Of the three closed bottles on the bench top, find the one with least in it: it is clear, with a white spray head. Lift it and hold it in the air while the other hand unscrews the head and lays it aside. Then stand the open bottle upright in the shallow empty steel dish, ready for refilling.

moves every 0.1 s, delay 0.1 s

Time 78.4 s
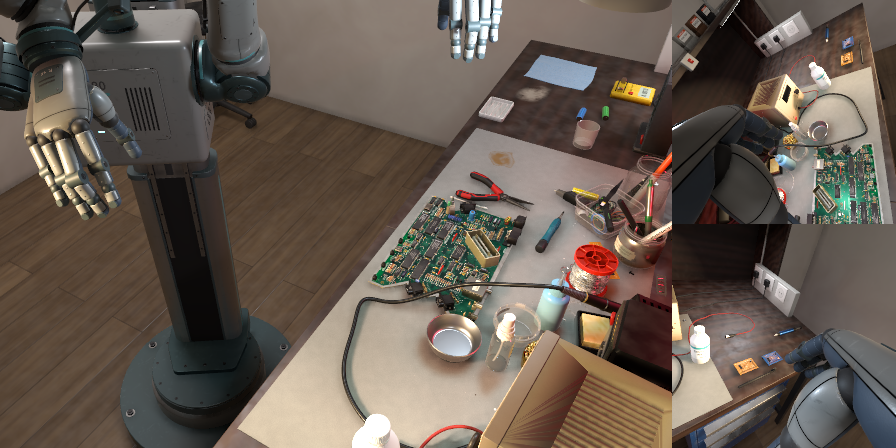C540 R439594382537593496505494400093t515490622i521603619m504605623r487605619l472601598e340557444 L543583452500600501493499600093t515510622i521397619m504395623r487394619l472398598e464552458

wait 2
Li501500500r500508502l500502501
Li502500500m501500500r500536501l501519507
Lm502500500r501559485l504543503
Li502500500r503562465l509561482
Lr504541461l509550468
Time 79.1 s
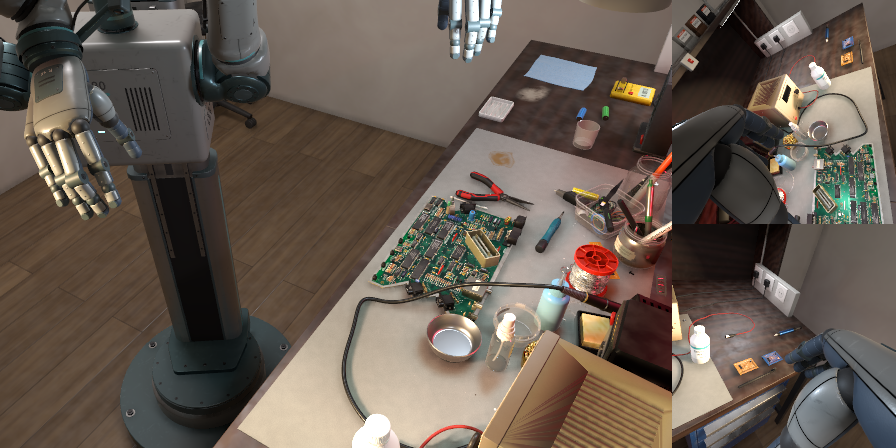C540 R439594382537593496505494400093t515490622i521603619m504605623r487605619l472601598e340557444 L543583452500600501493499600093t515510622i523397619m505395623r487427621l473416605e464552458

Lr503518471l507528469
Lr501505486l503509482
Ll502502494
L500500499l501501498
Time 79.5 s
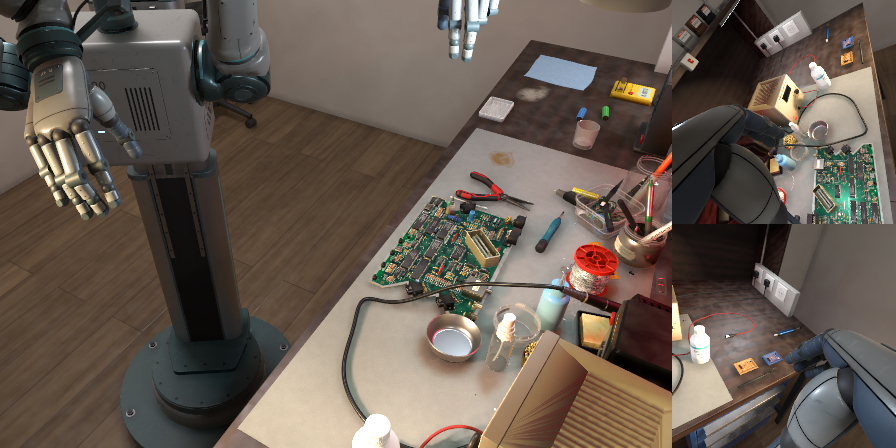C540 R439594382537593496505494400093t515490622i521603619m504605623r487605619l472601598e340557444 L543583452500600501493499600093t515510622i524397619m506395623r491468580l481467572e464552458

L501502497498501500500r500500498l501500499
L503506492495503501500
L504510486492505502500
L505512481490506502500
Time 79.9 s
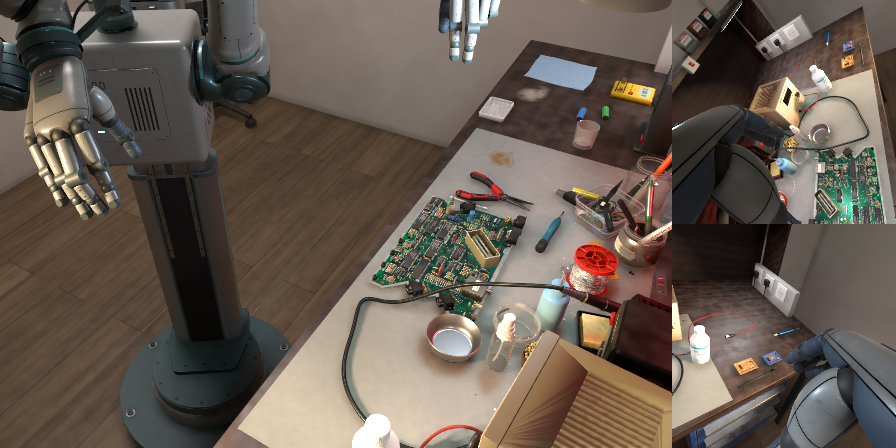C540 R438594382537593496505494400093t515490622i521603619m504605623r487605619l472601598e340557444 L543585449499600496496504600093t515510622i524397619m506395623r491468579l482468571e466552458

L506514476486507502500
L506517471482508502500
L505517467480508503500
L504516464477508503500
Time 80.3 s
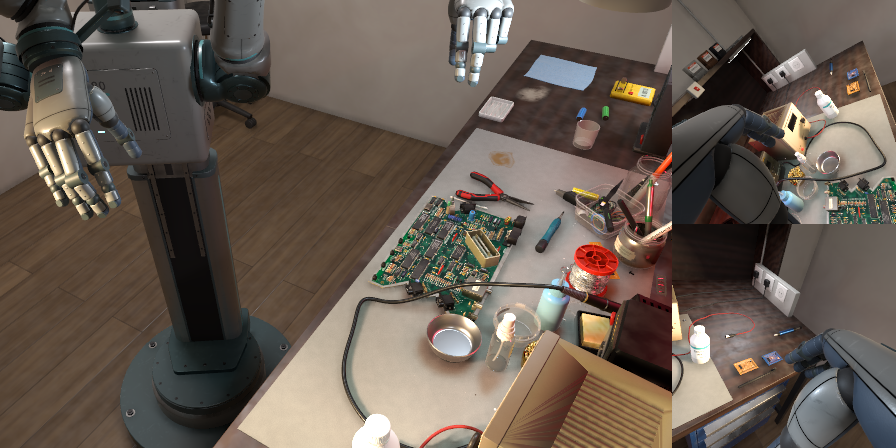C540 R439594382537593496505494400093t515490622i521603619m504605623r487605619l472601598e340557444 L545592437494596474507527596093t515510622i524397619m506395623r491468579l482468571e472552459

L504515462473506504500e519500509
L503513460470504504500e520501510
L502510460469501505500e521503508
L503507461467498506500e522504508
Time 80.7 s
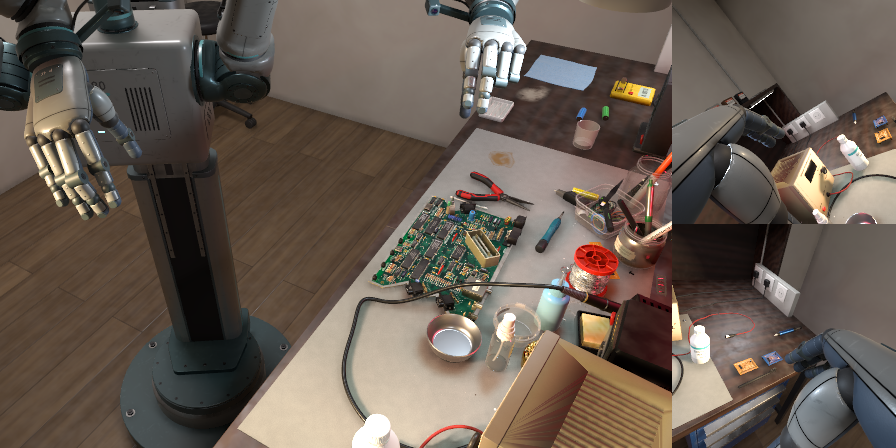C540 R439594382537593496505494400093t515490622i521603619m504605623r487605619l472601598e340557444 L546597421486581443512559580093t515510622i524397619m506395623r491468579l482468571e478552461

L504504463466494508500e524505509
L505503467466491510500e523507510
L506502471466487512500e524508510
L508501477469483514500e522508510
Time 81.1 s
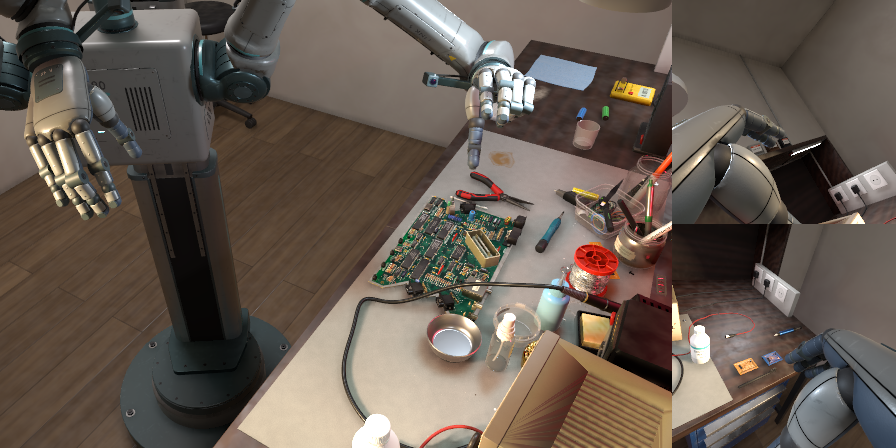C540 R439594382537593496505494400093t515490622i521603619m504605623r487605619l472601598e340557444 L548598401485536408495593537093t515510622i524397619m506395623r491468579l482468571e491556466

L509504481472480516500e522509511
L509507485476479519500e522510511
L509511489480478522500e521511511
L508515492483477524500e520512511
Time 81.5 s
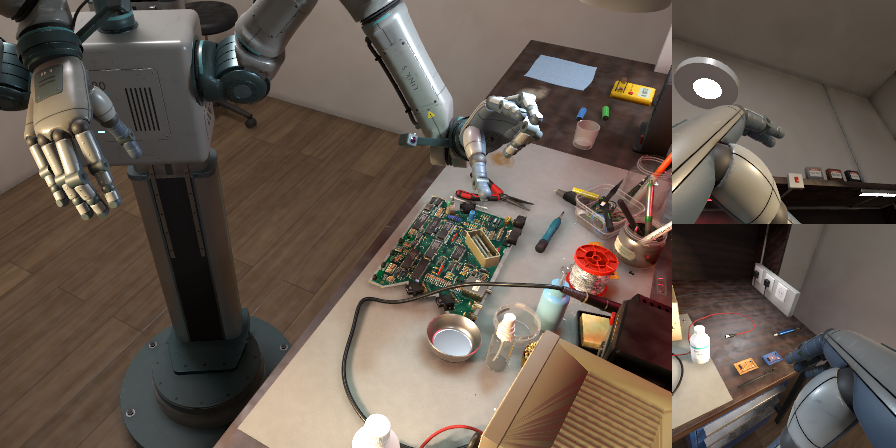C540 R439594382537593496505494400093t515490622i521603619m504605623r487605619l472601598e340557444 L552598392511496401465593492093t515510622i524397619m506395623r491468579l482468571e501560471

L507517495486478526500e518513509
L505518497489480527500e516512509
L502520499492482527500
L500522501493483528500
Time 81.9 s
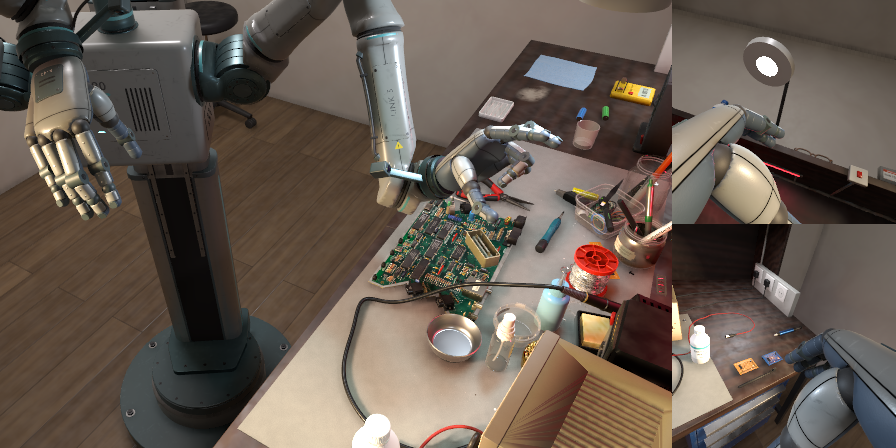C540 R439594382537593496505494400093t515490622i521603619m504605623r487605619l472601598e340558444 L555604391541488410443573464093t515510622i524397619m506395623r491468579l482468571e507565474

L497521502494485528500
L493522502496487528500
L489522501497489526500
L486521501499491524500
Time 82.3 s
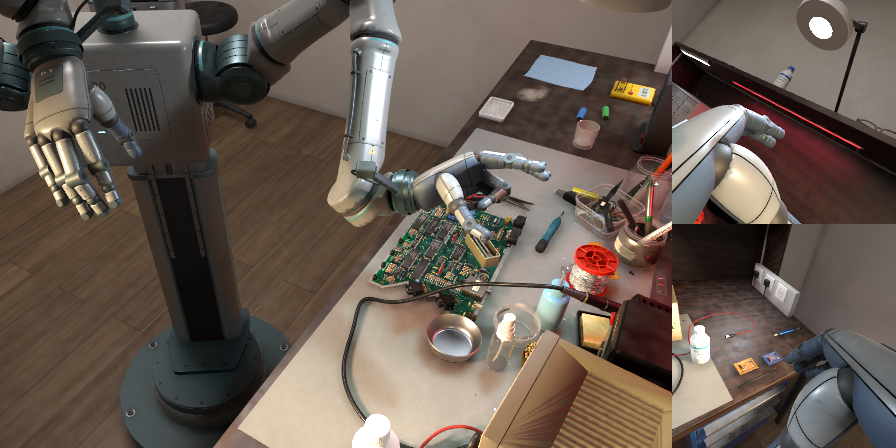C540 R439594382537593496505494400093t515490622i521603619m504605623r487605619l472601598e340558444 L554615392565506424428538442093t515510622i524397619m506395623r491468579l482468571e514571477

L484519500500494523500e508508505
L483516500500496521500e506506505
L484513500501497518500
L485510500501498515500
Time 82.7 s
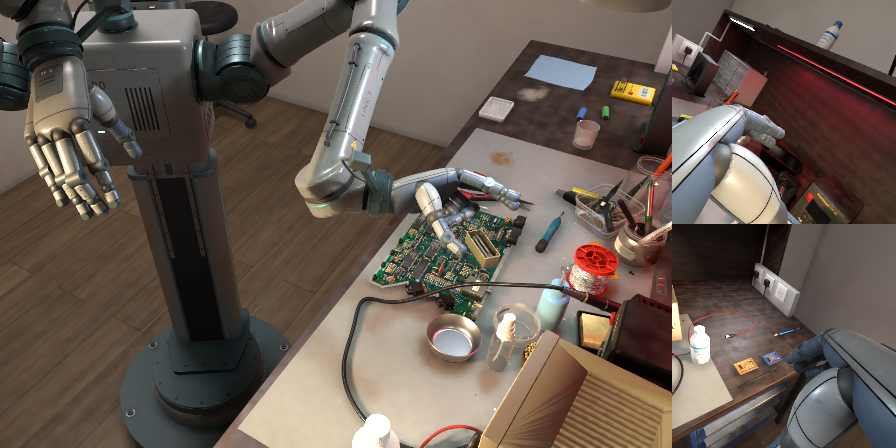C540 R439594382537593496505494400093t515490622i521603619m504605623r487605619l472601598e340557444 L547624392566528430425513435093t515510622i524397619m506395623r491468579l482468571e517575479

L487508499501499513500
L490506499501499509500
L493504500500499506500
L496502500500500503500
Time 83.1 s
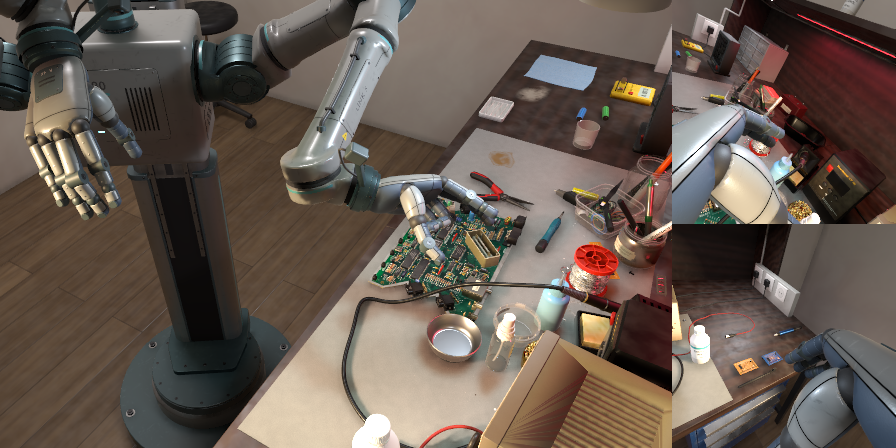C540 R439594382537593496505494400093t515490622i521603619m504605623r487605619l472601598e340557444 L542627392562539432426502433093t515510622i524397619m506395623r491468579l482468571e519576480

L499500500
hold
hold
L503511498t500495500i500504501m500505500
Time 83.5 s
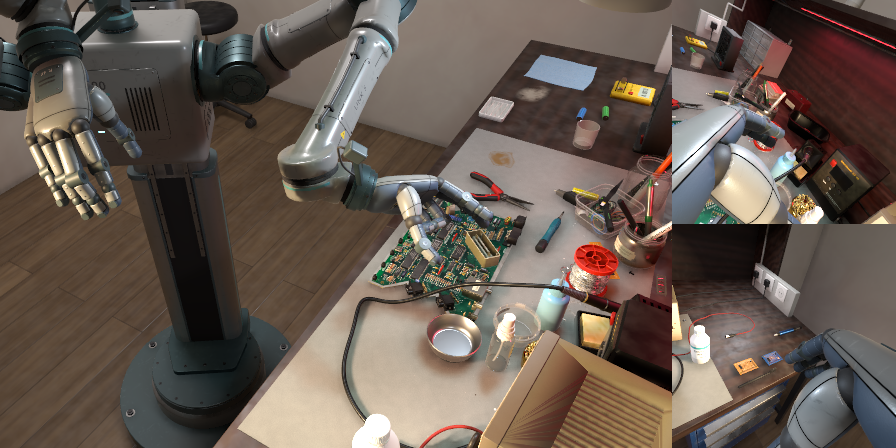C540 R439594382537593496505494400093t515490622i521603619m504605623r487605619l472601598e340557444 L541628392561541432426500433093t515510622i524397619m506395623r491468579l482468571e519577480

L505522496499501499500t500488500i500510503m500512500
L507528494498501498500t500488500m500512500
L507529493t500489500m500512500
L507527493499501499500t500488500i500510502m500512500
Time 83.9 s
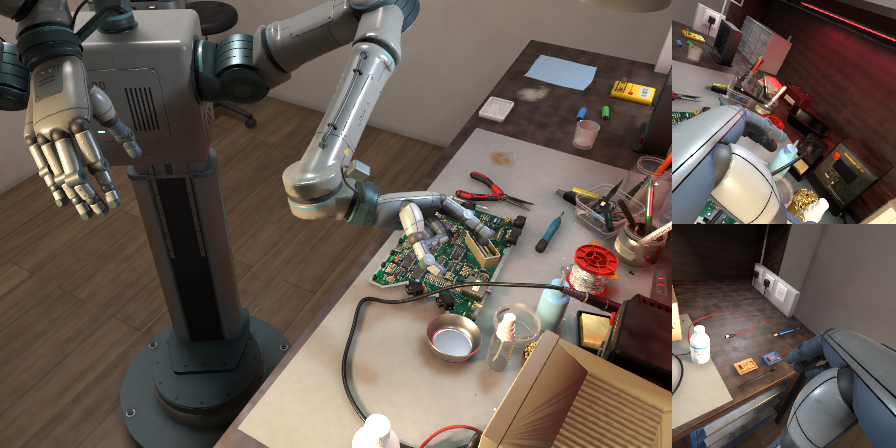C540 R439594382537593496505494400093t515490622i521603619m504605623r487605619l472601598e340557444 L543637390561539431425500434078t515499622i524405622m506406623r491468579l482468571e520582475

L507524493t500489500i500512501m500512500
L507520493t500491500i500512501m500512500
L507516493t500494500i500510500m500505500
L504508496t500495500i500502500m500505500
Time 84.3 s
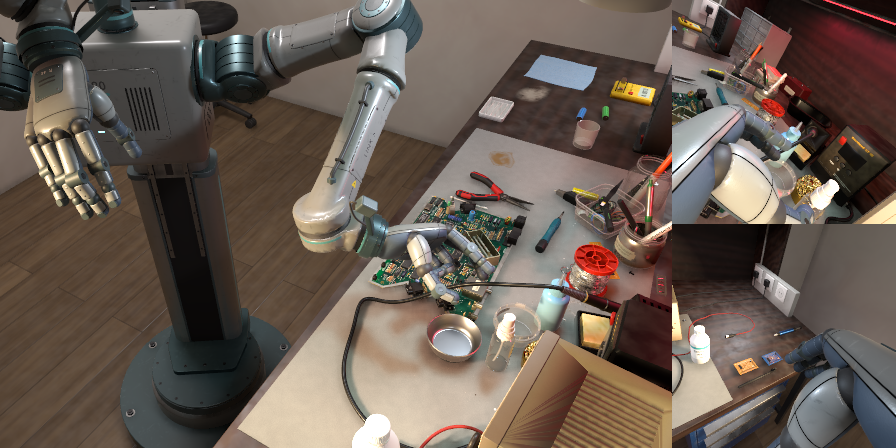C540 R439594382537593496505494400093t515490622i521603619m504605623r487605619l472601598e340557444 L546647387561538430425500434055t515488622i524417623m506419623r491468579l482468571e521585471

L501503499t500495500i500502500
Lt499500500i500503500
Lt500499500i500502500
Lt500499500i500502500
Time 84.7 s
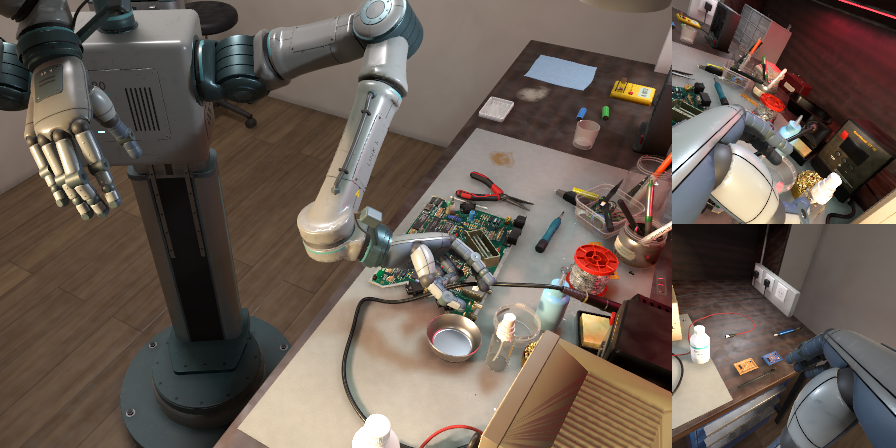C540 R439594382537593496505494400093t515490622i521603619m504605623r487605619l472601598e340557444 L547649386561538430424500435045t515483622i524421623m506423623r491468579l482468571e521587469

L501501498t500497500i500503500m501502500
L506503492t500497500
L511507485t500499500i500503500m500501500
L513508482t500492498i499505499m500505499r500501498l501500499
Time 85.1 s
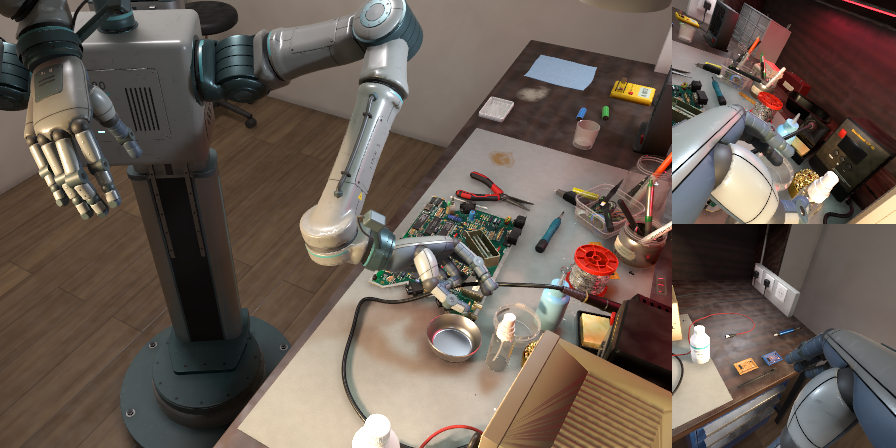C540 R439594382537593496505494400093t515490622i521603619m504605623r487605619l472601598e340557444 L548650384561538430424500434041t515481622i524425623m507425623r491468579l482468571e521587468

L512507482t500498500i500501500m500501500r500500499l501500500
L511505485t500499500
L510503488l500500501
L509501490
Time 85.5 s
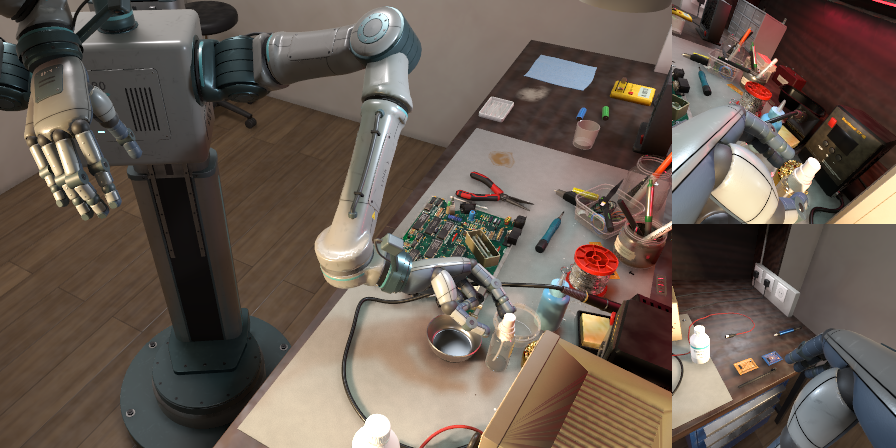C540 R439594382537593496505494400093t515490622i521603619m504605623r487605619l472601598e340557444 L554653376561538430425500434037t515478622i524426623m507427623r491468578l482468570e520591462

L508501491
L505501495
hold
hold
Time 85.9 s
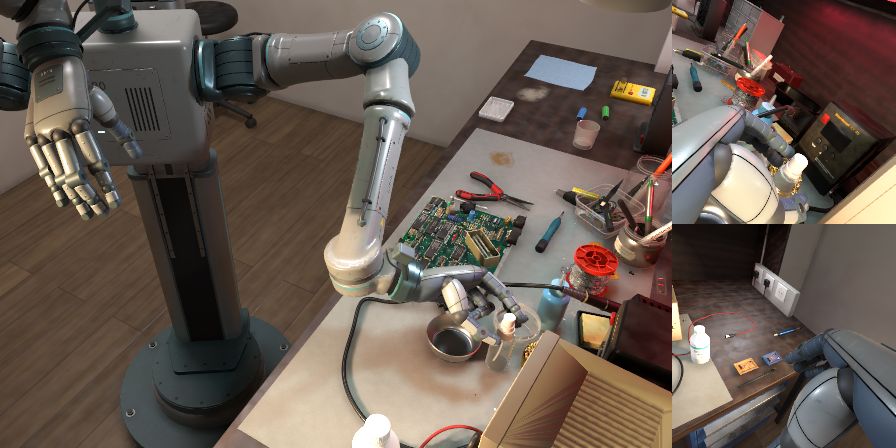C540 R439594382537593496505494400093t515490622i521603619m504605623r487605619l472601598e340557444 L556653373561538430424500434037t515479622i524426623m507426623r491468578l481468571e519592460

hold
Lt500494500i500507500m500506500
Lt500489500m500511500
Li500508500m500508500
Lt500495500i500507500m500506500
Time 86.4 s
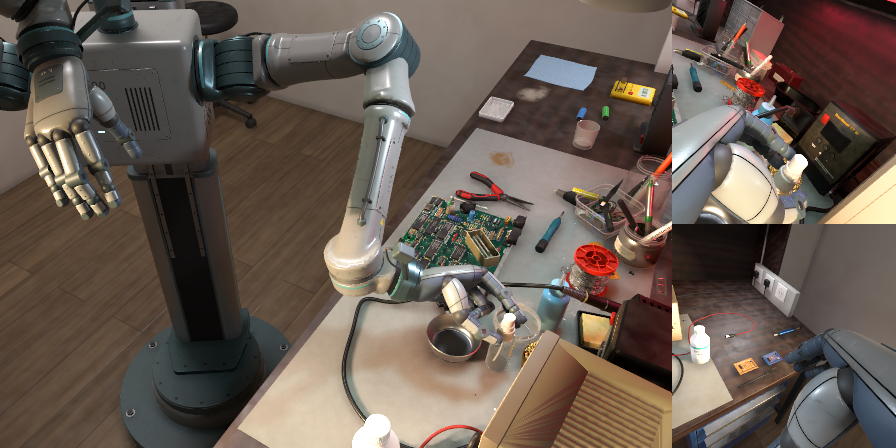C540 R439594382537593496505494400093t515490622i521603619m504605623r487605619l472601598e340557444 L556653373561538430424500435024t515472622i524432623m507433623r491468578l481468571e519592460

Lt500500499i500503499m500501499
Lt501487495i499508498m499509497r500501498l501500498
Lt503474488i498513496m499514493r500501496l502501496
Lt503471487i498514495m499516493
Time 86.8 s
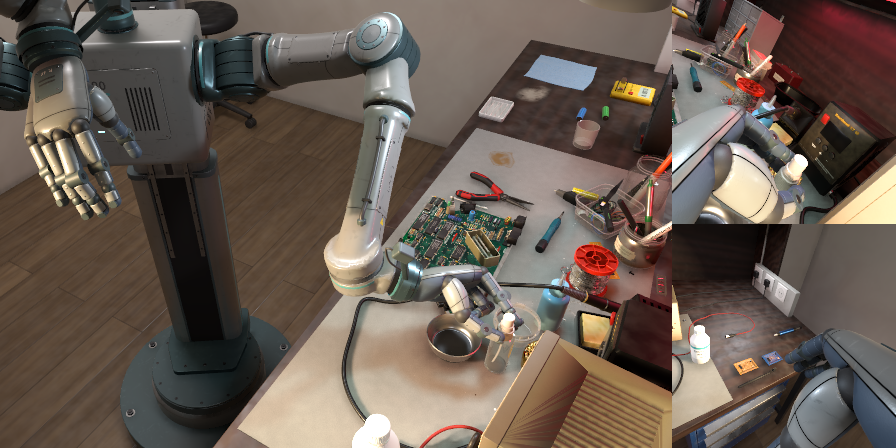C540 R439594382537593496505494400093t515490622i521603619m504605623r487605619l472601598e340557444 L556653373561538430424500435017t515469621i524438623m506436623r491469578l482468570e519592460

Lt503471487i498514496m499517493r500501496l502501496
Lt504470485i497514495m499517492r500501496l502500496
Lt503470486i497514496r500501496l501501496
Lt503473487i498512496m500515493r500501496l501501496
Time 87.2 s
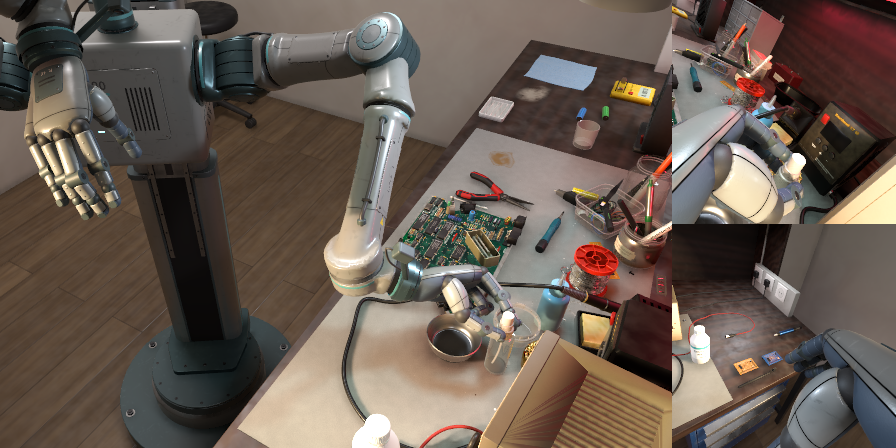C540 R439594382537593496505494400093t515490622i521603619m504605623r487605619l472601598e340557444 L556653373561538430424500435015t516468621i523440622m506436622r492470573l483469564e519592460

Lt502477490i499510497m500513494r500501496l501501496
Lt501485495i499506499m500509497r500501496l501500496
Lt500494498i499501500m499504499r500501496l501500496
Lt499495499r500501496
